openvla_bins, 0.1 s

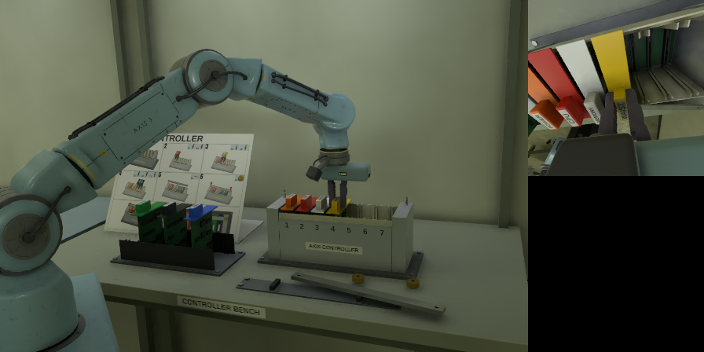R 161 57 1214, 5 97 24, 92 4 -38, 13. Camera 482, -5 -97 -23

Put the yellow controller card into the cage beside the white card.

128 126 128 128 128 128 0
